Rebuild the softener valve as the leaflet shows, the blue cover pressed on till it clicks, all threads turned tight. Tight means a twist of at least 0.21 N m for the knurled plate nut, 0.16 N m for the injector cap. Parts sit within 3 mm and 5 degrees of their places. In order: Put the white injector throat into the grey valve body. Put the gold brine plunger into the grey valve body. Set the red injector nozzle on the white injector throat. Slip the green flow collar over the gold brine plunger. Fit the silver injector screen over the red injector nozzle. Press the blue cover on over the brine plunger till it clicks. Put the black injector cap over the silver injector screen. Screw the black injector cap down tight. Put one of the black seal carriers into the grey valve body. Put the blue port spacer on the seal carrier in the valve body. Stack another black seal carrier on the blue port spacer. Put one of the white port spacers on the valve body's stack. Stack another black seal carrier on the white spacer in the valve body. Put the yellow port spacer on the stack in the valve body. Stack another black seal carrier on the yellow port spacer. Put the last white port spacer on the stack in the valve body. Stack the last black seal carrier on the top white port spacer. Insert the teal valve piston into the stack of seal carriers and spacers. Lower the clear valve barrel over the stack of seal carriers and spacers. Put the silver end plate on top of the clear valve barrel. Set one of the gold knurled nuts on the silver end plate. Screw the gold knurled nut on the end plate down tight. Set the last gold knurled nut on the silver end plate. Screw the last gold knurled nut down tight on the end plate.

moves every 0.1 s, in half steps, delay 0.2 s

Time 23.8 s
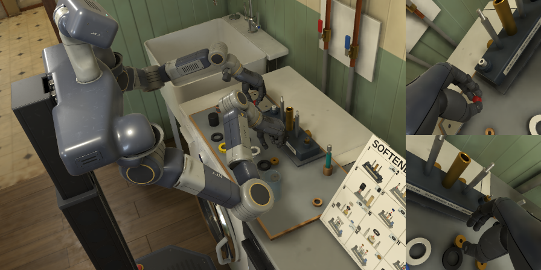C540 R524726495500600499599500511025t515527625i524567625m507568625r490542564l479539559e501702418 L520723557500600500400500507006t515464624i524444626m507442625r490460558l479460552e424698580

R441524501502536501500e529456531 L546486463
R446524499500534500500e560406531 L528506476r500498499l500499499
R461524493500530500500e543422529 L513510489
R471524494500520500500e518462523 L502504496500500500500
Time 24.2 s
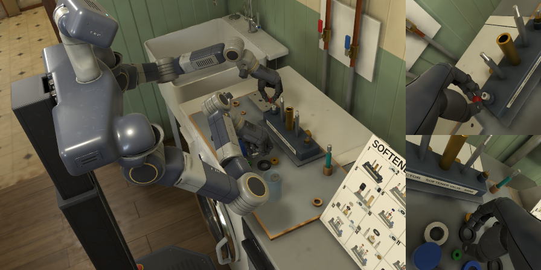C540 R512731495500600500599500483025t515526625i524567625m507568625r490540566l479539560e501701426 L533717547500600500400500507006t515464624i524444626m507442625r490459557l478459551e438690577

R483514498499510502500e505486512
Re503496504
hold
hold
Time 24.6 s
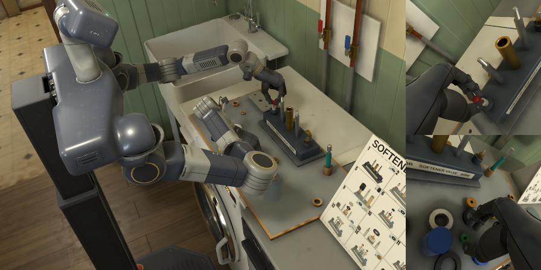C540 R505736494501600500595499468025t515526625i524567625m507568625r490540566l479539560e507691431 L535718546500600500400500507006t515464624i524444626m507442625r490457556l478458551e440690576

hold
hold
L496500498
L497502496
L499506497
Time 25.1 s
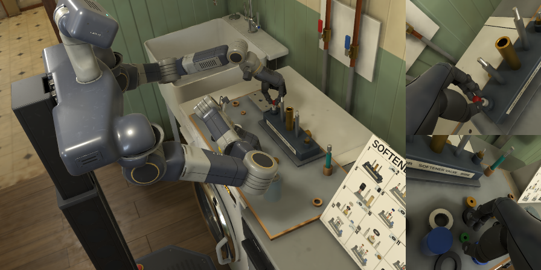C540 R505736494500600500595500467025t515526625i524567625m507568625r490540566l479539560e507691431 L535718546500600500400500507006t515464624i524444626m507442625r490457556l478458551e440690576

L499508497
L498510499
L498510499
L498506499
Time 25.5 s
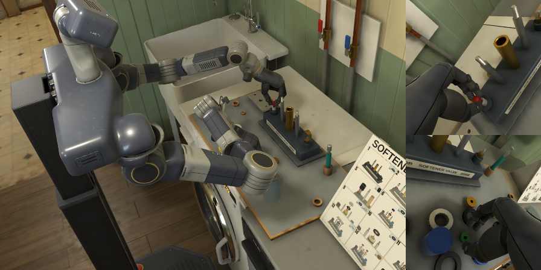C540 R505736494500600499595500468025t515526625i524567625m507568625r490540566l479539560e507691431 L535719546500600500400500507006t515464624i524444626m507442625r490457556l478458551e440691576

L496502498
hold
hold
R496514498e503492499 Lt501493498i499504499m499504498
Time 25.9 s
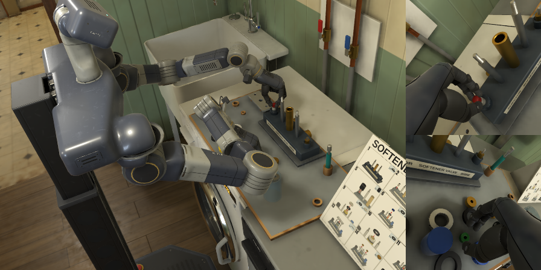C540 R505736494500600499595500468025t515526625i524567625m507568625r490540566l479539560e507691431 L535721546500600500400500507006t515464624i524444626m507442625r490457556l478458551e439692576

R496526498e507484499 L498496499t500498500i500501500m500501500
R496524498e508486497 Lt500501500i500499500m500499500
R498516499t500505500i500496500m500496500e506488501 L498494499t500502500i500498500m501498500
R498508499m500495500e508482502 L496474498t500503500i500496500m500496500
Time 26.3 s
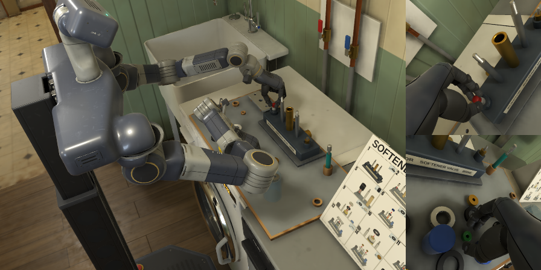C540 R505739494500600499595500468025t515526625i524567625m507568625r490540566l479539560e508689431 L535721546500600500400500507007t515464625i524444626m506442625r490457556l478458551e439692576

Rt500505500i500495500e506486501 L487458503t500499500i500501500m500501500
R499502497t500506500i500495500m500495500 L460470520t500503500i500496500m500496500
Rt500506499i500495500m500495500 L428496539t500509500i500489500m500491500r500502503l500501501
Rt500507499i500495500m500495500 L413516547r500502506l501502505
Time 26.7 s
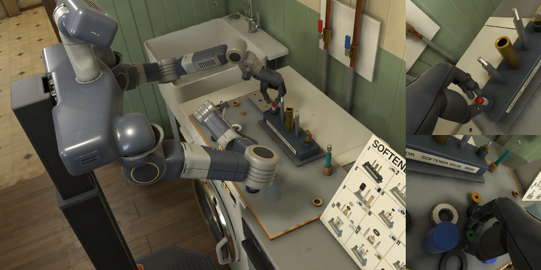C540 R505741494500600500595500468019t515529625i524563625m507563625r490540566l479539560e509686432 L534716547500600500400500507012t515467625i524441626m506439626r490457556l478458551e439690577

Rt500508499i500495500m500495500 L412526549i499493500r500501505l500502504e409536516
Rt500503499i500495500m499500500 L412530549r500501503l501501506e408534509
Rt500506499i499499500m499498499 L413530547r500500502e406536499
Rt501510497i499498499m499496498r500500498l500501498 L413528547r500500502l501501504e408534491
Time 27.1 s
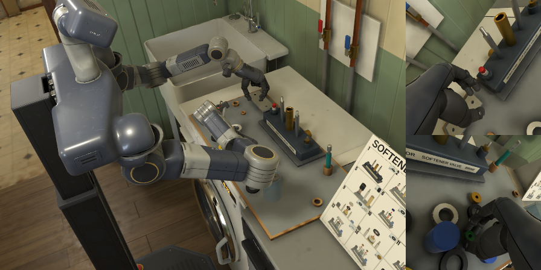C540 R505741494500600500595500468013t515530625i524558626m507559626r490540566l479539560e509686432 L517718556501600500400501507029t515475625i524431626m507431626r490459561l478460554e422696581

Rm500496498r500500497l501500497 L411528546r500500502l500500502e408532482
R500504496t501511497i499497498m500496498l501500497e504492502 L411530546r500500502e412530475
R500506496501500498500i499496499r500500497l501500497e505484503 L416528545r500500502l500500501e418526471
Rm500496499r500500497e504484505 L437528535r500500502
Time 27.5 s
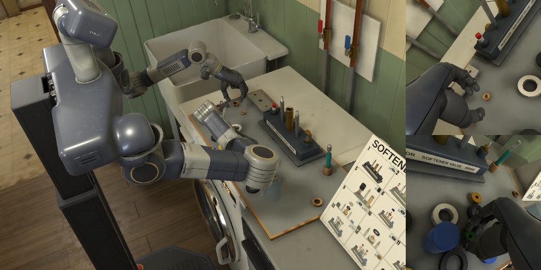C540 R505741494500600500595500468012t515531625i524557626m506559625r490540564l479539558e509686432 L498725567501600500400501507030t515476625i523431626m507430626r490459563l479461559e401704579

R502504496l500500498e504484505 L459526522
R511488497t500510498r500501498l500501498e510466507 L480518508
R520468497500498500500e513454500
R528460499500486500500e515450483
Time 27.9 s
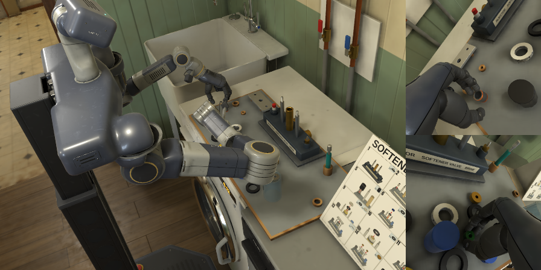C540 R505741494500600500595500468012t515531625i524557626m506559626r490540561l479539555e510682432 L484731575501600500400501507031t515476625i523431626m507430626r490459566l479461560e387709573

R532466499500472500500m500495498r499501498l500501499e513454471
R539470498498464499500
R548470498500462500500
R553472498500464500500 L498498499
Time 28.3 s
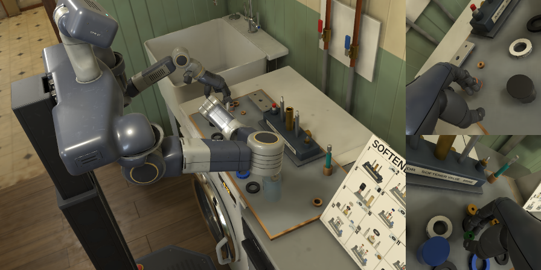C540 R511735494500600500597500478011t514531625i524557626m506559626r490541559l479540553e514672429 L483732576500600500400500507031t515476625i523431626m507430626r490459566l479461560e386710572

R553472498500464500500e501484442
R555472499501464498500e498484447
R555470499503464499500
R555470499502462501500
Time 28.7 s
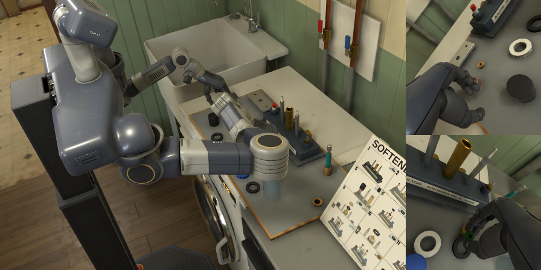C540 R522729495500600499600500505011t514531625i524557626m506559626r490542558l478541553e515666418 L483732576500600500400500507031t515476625i523431626m507430626r490459566l479461560e386710572

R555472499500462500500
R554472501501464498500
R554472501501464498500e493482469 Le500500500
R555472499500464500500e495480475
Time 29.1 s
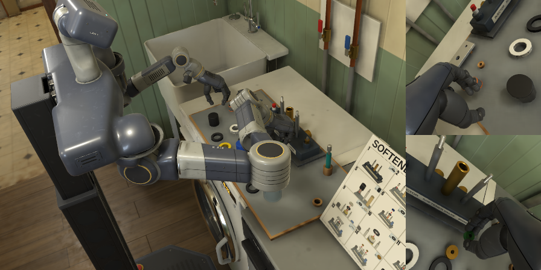C540 R534722495500600500594500533011t514531625i524557626m506559626r490542558l478541553e514662407 L483732576500600500400500507031t515476625i523431626m507430626r490459566l479461560e386710572

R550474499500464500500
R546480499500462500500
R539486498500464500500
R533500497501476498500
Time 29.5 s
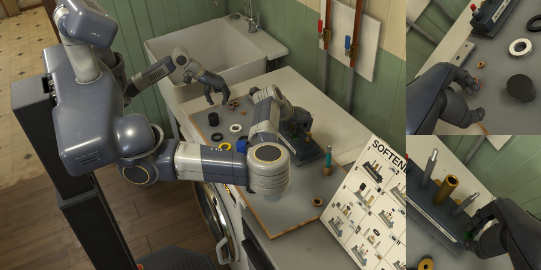C540 R546717495500600500582500557011t514531625i524557626m506559626r490542558l478541553e512658402 L483732576500600500400500507031t515476625i523431626m507430626r490459566l479461560e386710572

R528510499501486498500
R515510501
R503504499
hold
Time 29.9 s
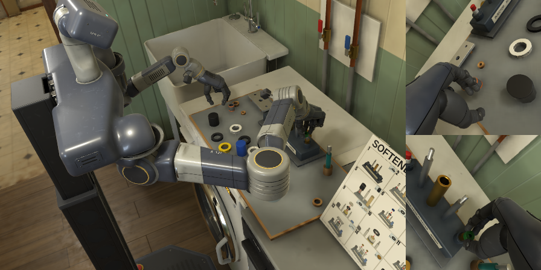C540 R554716495500600500570500572011t514531625i524557626m506559626r490542558l478541553e512661401 L483732576500600500400500507031t515476625i523431626m507430626r490459566l479461560e386710572

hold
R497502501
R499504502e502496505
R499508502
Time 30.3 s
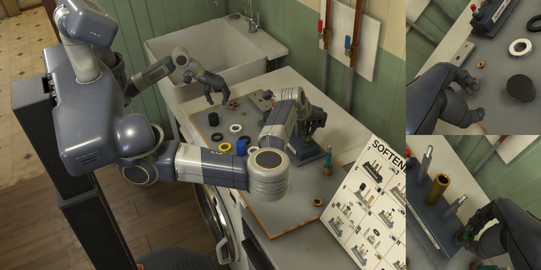C540 R555717495500600500569500572011t514531625i524557626m506559626r490542558l478541553e512661401 L483732576500600500400500507031t515476625i523431626m507430626r490459566l479461560e386710572

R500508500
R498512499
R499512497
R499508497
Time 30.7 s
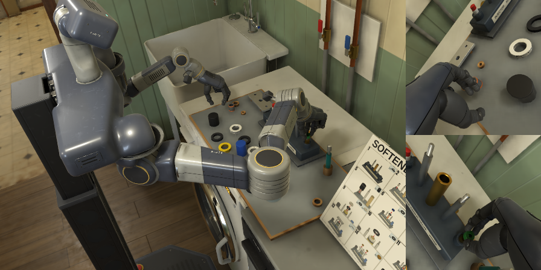C540 R555719496500600500569500572011t514531625i524557626m506559626r490542558l478541553e512661402 L483732576500600500400500507031t515476625i523431626m507430626r490459566l479461560e386710572

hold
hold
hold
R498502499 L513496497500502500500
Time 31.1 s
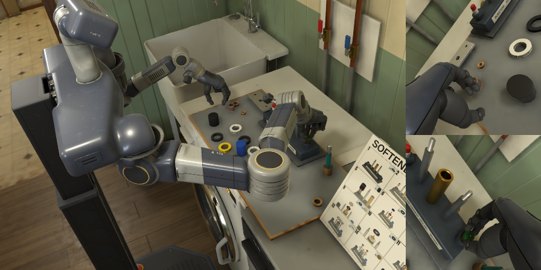C540 R555721496500600500569500572011t514531625i524557626m506559626r490542558l478541553e512663402 L483732576500600500400500507031t515476625i523431626m507430626r490459566l479461560e386710572

R498504499t501507498m500496498 L529496497500506500500
R498506499t500502500i500499500m500499500 L545496496500510500500
Rt500499500i500501500m500501500 L554496496500514500500
Rt500498500i500502500m500502500 L545500496
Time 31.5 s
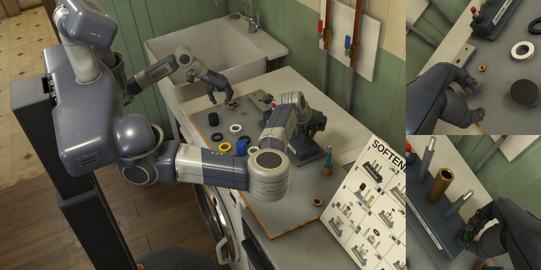C540 R555721496500600500569500572012t515531625i524557626m506559626r490542558l478541553e512663402 L487732575500600500400500510031t515476625i523431626m507430626r490459566l479461560e389709574

R497496496t500497500i500504500m500504500 L529506497
R497474496t500496500i500505500m500505500 L513504497501500498500
R496446498t500498500i500505500m500503500r500500502l500500502
R496420500t501492499i500511499m500509499l501498503e502458501 L498498499e503500499
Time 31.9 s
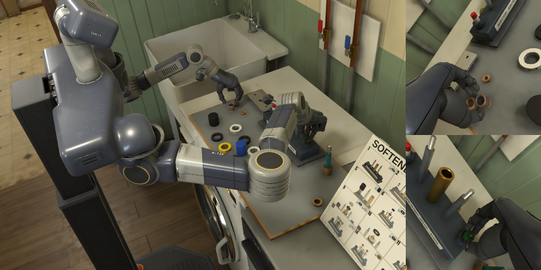C540 R555721496500600500569500572017t514528625i524560626m506562626r490542558l478541553e512663402 L496733575499600500401499515031t515476625i523431626m507430626r490459566l479461560e397706578

R490406502t501491499i500513499m500512499r501497504l501498503e501448503 Le501494503
R461428509500506500500r500498504l500499502e500456504
R429466515500514500500i500506500l500500502e500466509
R411506519500516500500t500499500r500500502l500500502e502478514
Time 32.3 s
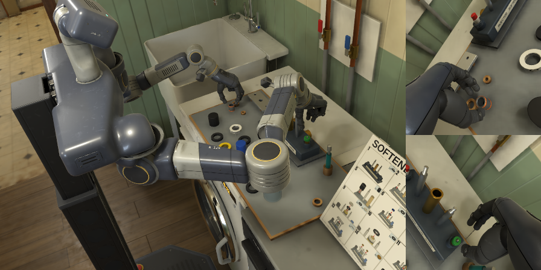C540 R553704496501600500570500571037t515520625i524572625m506573625r490540561l479539556e512655401 L496732575500600500401500515031t515476625i523431626m507430626r490459566l479461560e398706578

R406534521500518500500r500500502
R406546521500518500500l500500502
R406550521502518501500r500501501
R405550523501516503500r500501501e511516553
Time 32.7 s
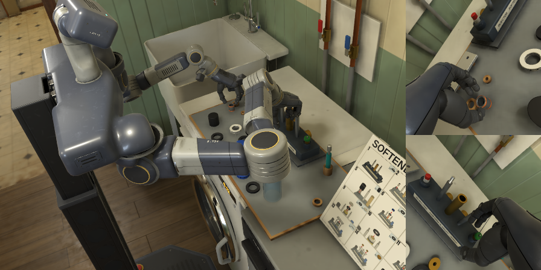C540 R534707501501600500578499562043t515518624i524576625m506576625r490539565l478539558e512650404 L496733575500600500401500515031t515476625i523431626m507430626r490459566l479461560e397706578

R405548523499516502500l501500501
R408548522500518500500
R411548519500518500500
R429544515500514500500
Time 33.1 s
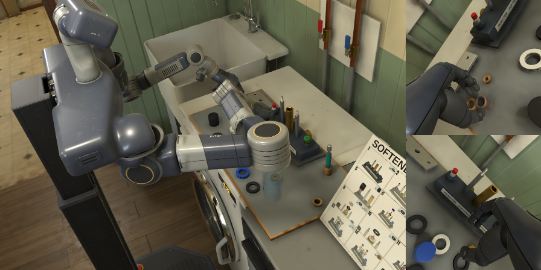C540 R514718506500600500585500552043t515518624i524576625m506576625r490540566l479539559e515654415 L496733575500600500401500515031t515476625i523431626m507430626r490459566l479461560e397706578

R452536509500508500500e498518548
R476520503e497508523 Le502498501
hold
hold
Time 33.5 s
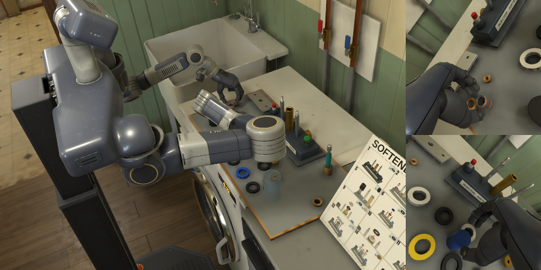C540 R501727509501600500590499544043t515518624i524576625m506576625r490540566l479539560e515660429 L496733575500600500401500515031t515476625i523431626m507430626r490459566l479461560e398706578

hold
hold
hold
R501498498
hold
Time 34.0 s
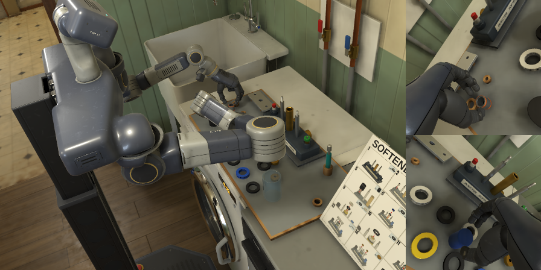C540 R501727509500600500590500544043t515518624i524576625m506576625r490540566l479539560e515661430 L496733575500600500401500515031t515476625i523431626m507430626r490459566l479461560e397706578

hold
R499500497
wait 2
L499512497
L499524497t500494500i500506500m500505500
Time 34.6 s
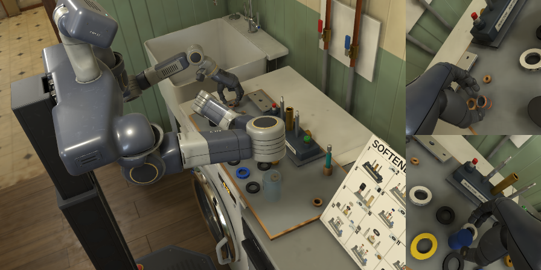C540 R501727509500600500590500544043t515518624i524576625m506576625r490540566l479539560e515661430 L496733575500600500401500515031t515476625i523431626m507430626r490459566l479461560e397706578

L499526497t500493500i500507500m500506500
L499518497i500508499m500506499
L499508497t500494499i500508499m500506499
Lt500498499i500502499m500502499
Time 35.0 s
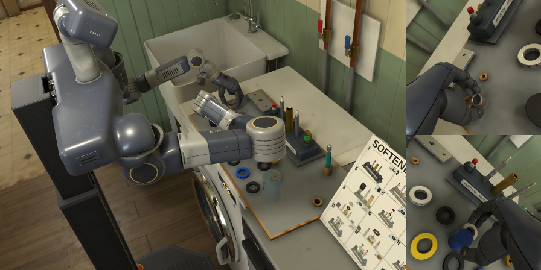C540 R501727509500600500590500544043t515518624i524576625m506576625r490540566l479539560e515661430 L496737575500600500401500515021t515471625i523436626m507435626r490459566l479461560e397707577

Lt501493498i500503499m500502499r500500499l500500499
Lt501489497i499503499m500503499r500500497l501500497
Li499504499
Lr500500497
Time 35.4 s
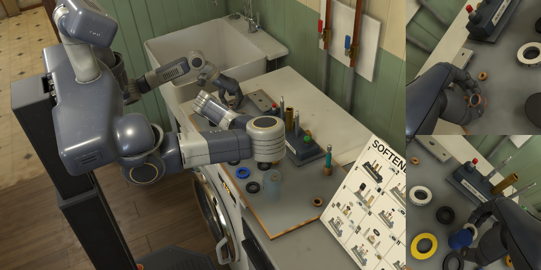C540 R501727509500600500590500544043t515518624i524576625m506576625r490540566l479539560e515661430 L496738575500600500401500515018t515470624i524439625m507436625r490459565l479461559e397708576

Lt501491498r500500497l501500497
L500496496m499505498
L510480489r500500497
L524462479500498500500i499505498r500500497l500500498
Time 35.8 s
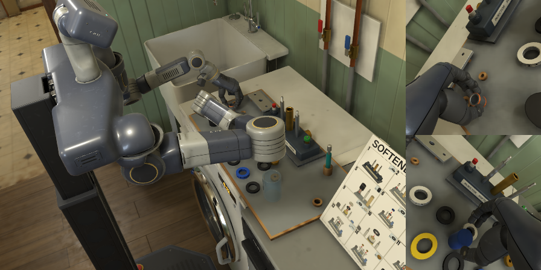C540 R501727509500600500590500544043t515518624i524576625m506576625r490540566l479539560e515661430 L496738575500600500401500515017t515469624i524438626m507436626r490460561l479461556e397708576

L546452463
L565450448500496500500
L573448441500494500500m500504499r499499498l500499498e585460519
L576448440500494500500e587456514
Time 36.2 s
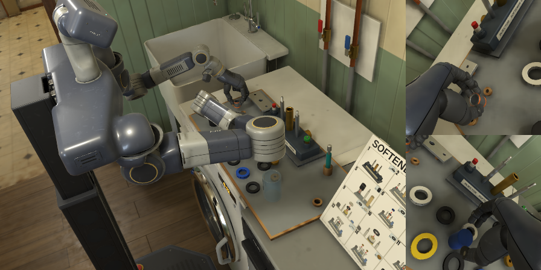C540 R501727509500600500590500544043t515518624i524576625m506576625r490540566l479539560e515661430 L504730569500600500401500514017t515469624i524438625m506437625r491460558l479461553e403705579

L575448442501496498500e590458504
L573450441501496498500e590458495
L572448443501494498500r500498499l500499499
L570454444500494500500
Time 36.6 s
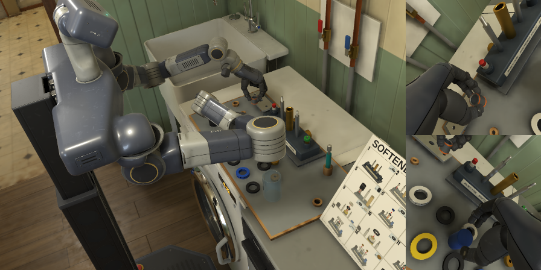C540 R501727509500600500590500544043t515518624i524576625m506576625r490540566l479539560e515661430 L521719557500600500401500510017t515469624i524438625m506437625r490459557l479460552e422696582

L554480456
L533506472501498498500
L513510489
L502504496
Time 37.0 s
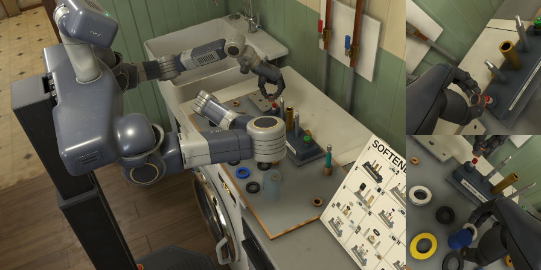C540 R501727509500600500590500544043t515518624i524576625m506576625r490540566l479539560e515661430 L533712547499600500400499507017t515469624i524438625m506437625r490457556l478459551e440688578

hold
hold
L497502496504500497500t500491497l500499500
L496504495506500497500
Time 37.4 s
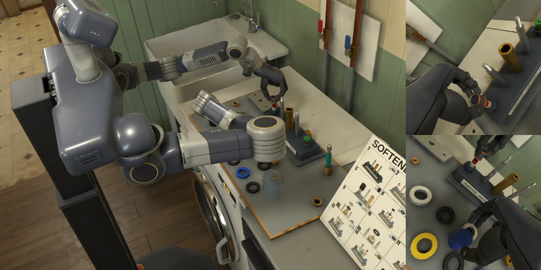C540 R501727509500600500590500544043t515518624i524576625m506576625r490540566l479539560e515661430 L535714546500600500400500507017t515469624i524438625m506437625r490457556l478459551e441688577

L496508495
L496512498
L498516499
L498520499
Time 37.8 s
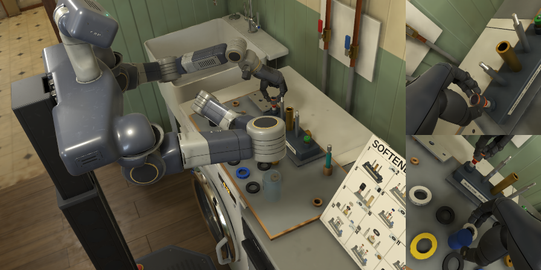C540 R501727509500600500590500544043t515518624i524576625m506576625r490540566l479539560e515661430 L535716545502600503400501507017t515469624i524438625m506437626r490457556l478458551e440689577

L498520499
L498516499
hold
L497502496
